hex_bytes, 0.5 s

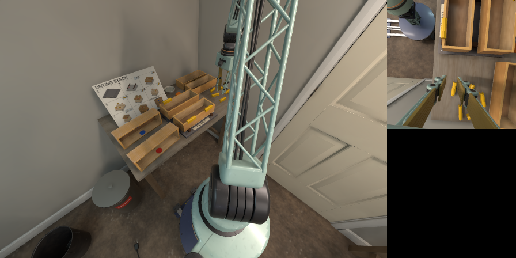R 207 537 848, -1 100 -2, -63 1 78, 36. Base. Camera 690, 0 76 65, 100 0 0

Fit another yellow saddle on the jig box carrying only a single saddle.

4D88F4B308077FE86FCA7800800800
